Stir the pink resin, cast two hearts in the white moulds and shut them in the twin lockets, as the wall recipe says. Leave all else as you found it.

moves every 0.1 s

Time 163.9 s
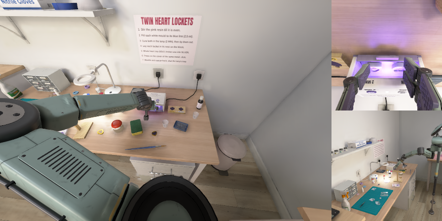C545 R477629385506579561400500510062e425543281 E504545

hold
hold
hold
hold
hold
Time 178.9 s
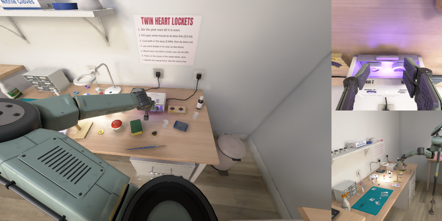C545 R477629385506579561400500510062e425543281 E504545

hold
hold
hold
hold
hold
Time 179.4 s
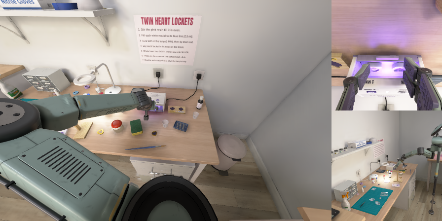C545 R477629385506579561400500510062e425543281 E504545

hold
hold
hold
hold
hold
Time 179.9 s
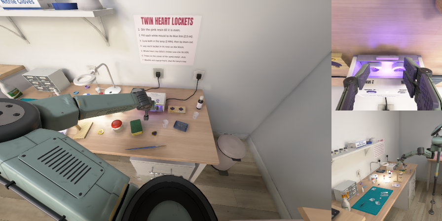C545 R477629385506579561400500510062e425543281 E504545

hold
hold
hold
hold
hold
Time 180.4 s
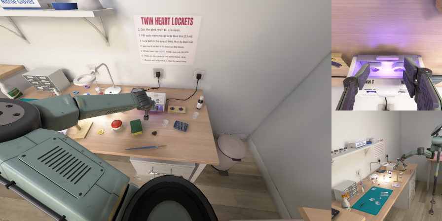C545 R477629385506579561400500510062e425543281 E504545

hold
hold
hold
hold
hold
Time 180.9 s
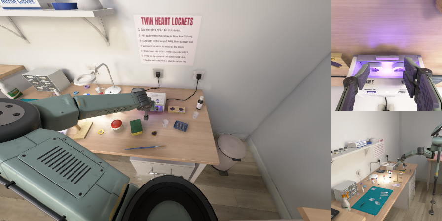C545 R477629385506579561400500510062e425543281 E504545

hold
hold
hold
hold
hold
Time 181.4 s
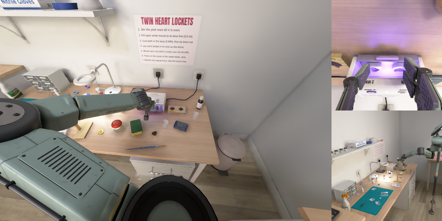C545 R477629385506579561400500510062e425543281 E504545

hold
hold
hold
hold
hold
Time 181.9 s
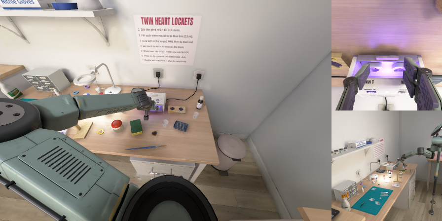C545 R477629385506579561400500510062e425543281 E504545

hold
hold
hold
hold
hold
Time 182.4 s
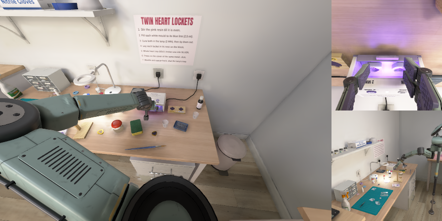C545 R477629385506579561400500510062e425543281 E504545

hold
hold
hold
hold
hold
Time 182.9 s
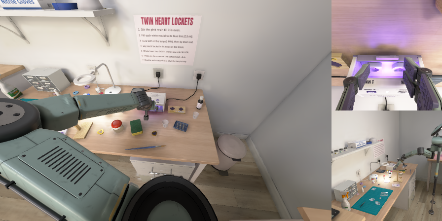C545 R477629385506579561400500510062e425543281 E504545

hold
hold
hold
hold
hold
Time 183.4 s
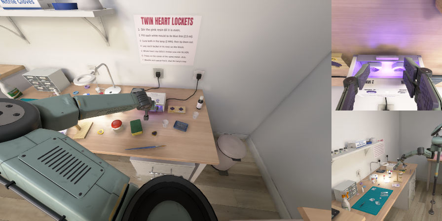C545 R477629385506579561400500510062e425543281 E504545

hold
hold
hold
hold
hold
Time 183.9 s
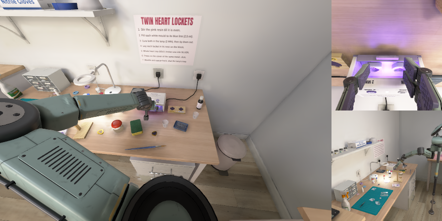C545 R477629385506579561400500510062e425543281 E504545

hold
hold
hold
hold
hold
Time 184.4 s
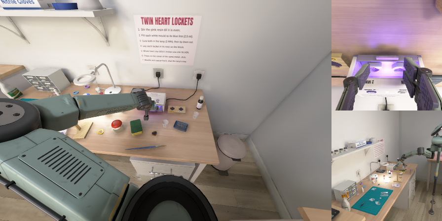C545 R477629385506579561400500510062e425543281 E504545

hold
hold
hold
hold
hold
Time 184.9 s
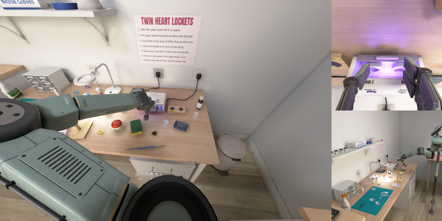C545 R477629385506579561400500510062e425543281 E504545

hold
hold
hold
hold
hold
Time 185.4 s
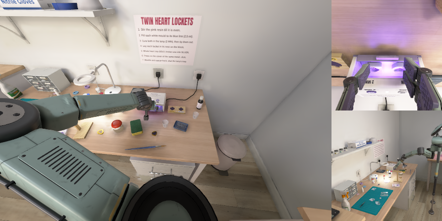C545 R477629385506579561400500510062e425543281 E504545

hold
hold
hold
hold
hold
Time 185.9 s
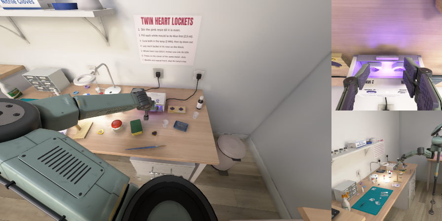C545 R477629385506579561400500510062e425543281 E504545

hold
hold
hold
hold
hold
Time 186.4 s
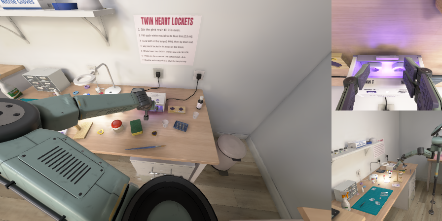C545 R477629385506579561400500510062e425543281 E504545

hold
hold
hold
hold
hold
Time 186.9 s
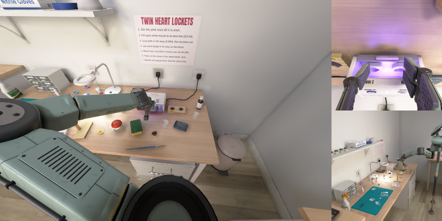C545 R477629385506579561400500510062e425543281 E504545

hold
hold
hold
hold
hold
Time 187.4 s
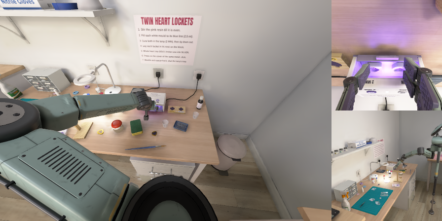C545 R477629385506579561400500510062e425543281 E504545

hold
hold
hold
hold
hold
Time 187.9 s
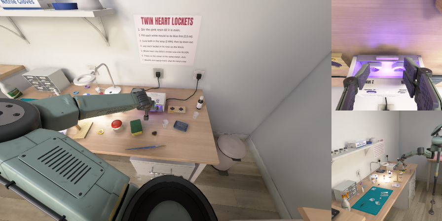C545 R477629385506579561400500510062e425543281 E504545

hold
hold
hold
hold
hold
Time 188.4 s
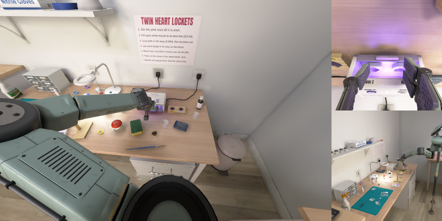C545 R477629385506579561400500510062e425543281 E504545

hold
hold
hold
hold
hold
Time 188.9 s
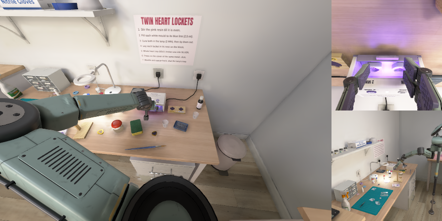C545 R477629385506579561400500510062e425543281 E504545

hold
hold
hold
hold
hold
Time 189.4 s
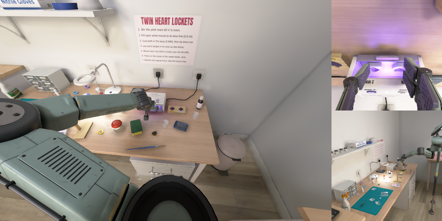C545 R477629385506579561400500510062e425543281 E504545

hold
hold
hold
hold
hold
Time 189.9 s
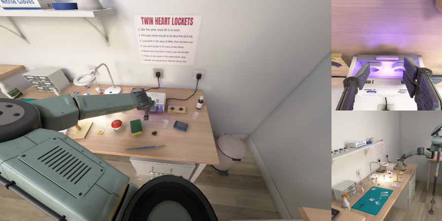C545 R477629385506579561400500510062e425543281 E504545

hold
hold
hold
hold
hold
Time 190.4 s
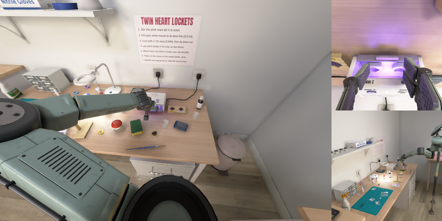C545 R477629385506579561400500510062e425543281 E504545

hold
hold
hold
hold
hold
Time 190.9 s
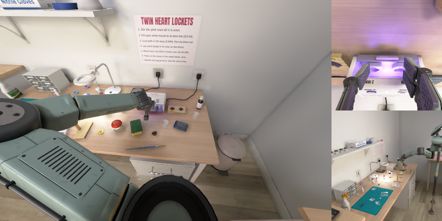C545 R477629385506579561400500510062e425543281 E504545

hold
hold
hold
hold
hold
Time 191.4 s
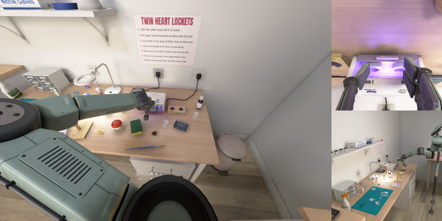C545 R477629385506579561400500510062e425543281 E504545

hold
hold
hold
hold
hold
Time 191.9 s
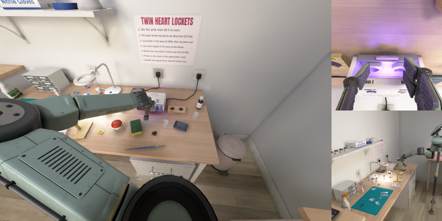C545 R477629385506579561400500510062e425543281 E504545

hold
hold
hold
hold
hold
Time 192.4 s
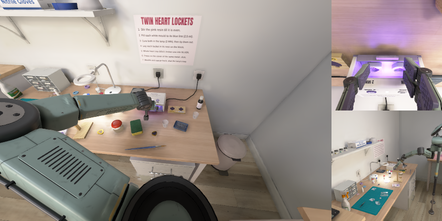C545 R477629385506579561400500510062e425543281 E504545

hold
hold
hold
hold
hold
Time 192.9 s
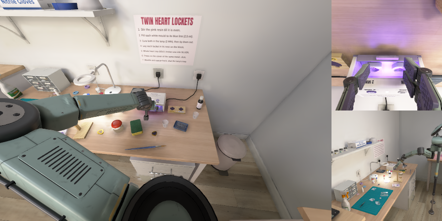C545 R477629385506579561400500510062e425543281 E504545

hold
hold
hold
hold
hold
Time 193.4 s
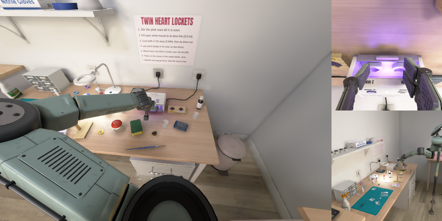C545 R477629385506579561400500510062e425543281 E504545

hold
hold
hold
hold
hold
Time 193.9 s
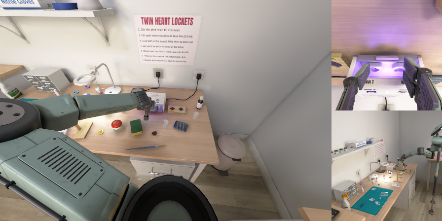C545 R477629385506579561400500510062e425543281 E504545

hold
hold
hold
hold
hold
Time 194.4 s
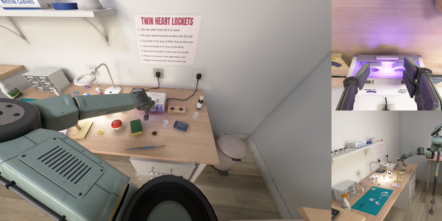C545 R477629385506579561400500510062e425543281 E504545

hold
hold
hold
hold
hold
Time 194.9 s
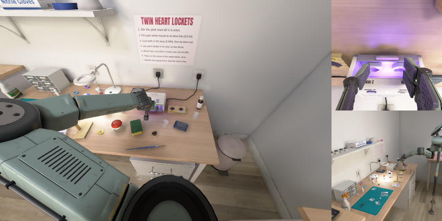C545 R477629385506579561400500510062e425543281 E504545

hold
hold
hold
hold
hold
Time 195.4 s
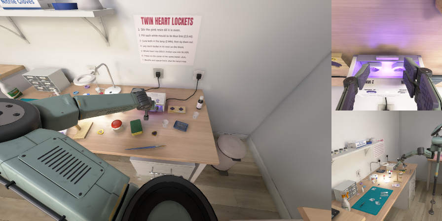C545 R477629385506579561400500510062e425543281 E504545

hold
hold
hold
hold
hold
